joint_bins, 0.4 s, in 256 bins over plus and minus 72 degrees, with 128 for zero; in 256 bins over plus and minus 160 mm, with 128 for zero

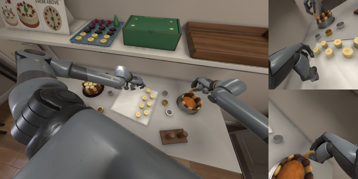R joints 45 61 -60 105 48 -41 31, 632 -151 145, 10 5 -99, 85 51 11, 8, tips 17 35 124, 25 60 124, 6 59 125, -13 40 64. L joints 30 84 -67 127 40 -28 33, 468 213 84, 0 0 -100, -77 63 0, 19, tips 17 -22 108, 26 -71 109, 6 -44 75, -13 -40 67. Torso joints 737. Base. Head 30 56. Camera 112 36 659, 48 28 -83, 50 -87 0

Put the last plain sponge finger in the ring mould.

125 125 126 124 124 133 126 0 128 128 128 128 128 128 128 128 128 128 128 128 128 128 128 128 128 128 128 51 128 128 128 128 128 128 128 128 128 128 128 128 128 128 128 128 128 128
